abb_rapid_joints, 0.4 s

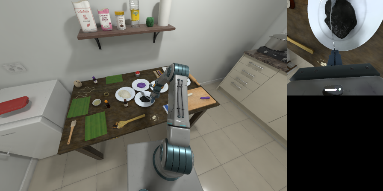R joints 16 61 12 86 4 48 128, 586 -25 59, -19 27 -94, 61 -72 -33, 1. Torso joints 590. Base. Camera 1 140 839, 65 -8 -75, -13 -99 0
MoveAbsJ [16.4,60.6,12.0,85.9,4.0,48.0,127.8], vmax, fine, tool0;
g_MoveTo 1.5;
Set_torso [590.4];
Set_base [0.0,0.0,0.0];

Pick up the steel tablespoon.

MoveAbsJ [23.5,64.0,17.2,87.3,12.8,51.5,129.5], vmax, fine, tool0;
g_MoveTo 0.5;
